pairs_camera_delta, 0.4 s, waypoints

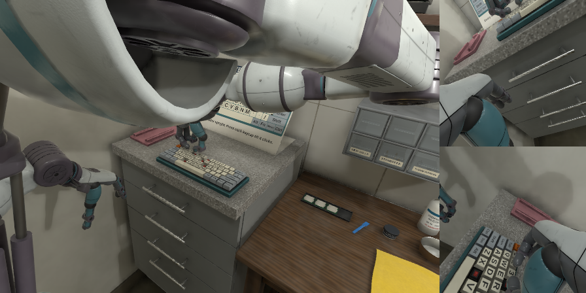R -96 13 885, 3 92 39, -76 -24 61, 8, tips 24 38 133, 26 78 133, 9 54 93. L -350 187 779, -8 87 49, -36 43 -83, 119, tips 22 14 152, 30 -130 154, 6 -130 154. Base. Camera 1332, 7 -88 -47

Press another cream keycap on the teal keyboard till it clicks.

R: position x=+2 y=-5 z=-4 rotation rx=-0.4 ry=+0.2 rz=-0.6 grip=+2 thumb thumb_x=+0 thumb_y=-1 thumb_z=+0 index index_x=-1 index_y=+3 index_z=+4 middle middle_x=+0 middle_y=+0 middle_z=+0 | L: position x=+0 y=-1 z=+0 thumb thumb_x=+0 thumb_y=+0 thumb_z=+0 middle middle_x=+0 middle_y=+0 middle_z=+0 | base forward=+0 left=+0 turn_left=+0.0
